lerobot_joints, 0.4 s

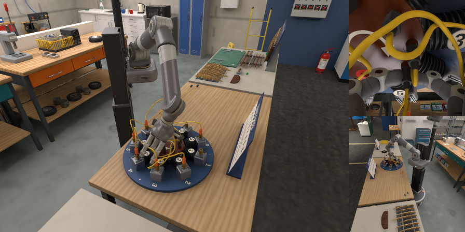R joints 69 55 -15 83 -20 65 31, 103 -581 930, -29 15 -95, -58 -81 5, 8, tips 0 -17 157, 30 94 177, 0 14 160, -30 95 177. Torso joints 868. Base. Camera 65 -1372 1644, 13 82 -56, 99 -16 0
{"j1.pos": 68.7, "j2.pos": 55.1, "j3.pos": -15.4, "j4.pos": 82.6, "j5.pos": -20.2, "j6.pos": 65.1, "j7.pos": 31.2, "grip.pos": 5, "thumb_x.pos": 0.0, "thumb_y.pos": -17.3, "thumb_z.pos": 157.2, "index_x.pos": 30.3, "index_y.pos": 94.1, "index_z.pos": 176.8, "middle_x.pos": 0.0, "middle_y.pos": 13.6, "middle_z.pos": 160.0, "ring_x.pos": -30.3, "ring_y.pos": 94.6, "ring_z.pos": 176.6, "t1.pos": 868.4, "forward.pos": 0.0, "left.pos": 0.0, "turn_left.pos": 0.0}

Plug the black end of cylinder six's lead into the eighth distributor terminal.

{"j1.pos": 68.7, "j2.pos": 55.2, "j3.pos": -15.4, "j4.pos": 82.4, "j5.pos": -20.2, "j6.pos": 65.2, "j7.pos": 31.1, "grip.pos": 33, "thumb_x.pos": 0.0, "thumb_y.pos": -44.0, "thumb_z.pos": 172.4, "index_x.pos": 30.3, "index_y.pos": 121.2, "index_z.pos": 159.7, "middle_x.pos": 0.0, "middle_y.pos": 40.7, "middle_z.pos": 174.2, "ring_x.pos": -30.3, "ring_y.pos": 116.5, "ring_z.pos": 164.0, "t1.pos": 868.4, "forward.pos": 0.0, "left.pos": 0.0, "turn_left.pos": 0.0}
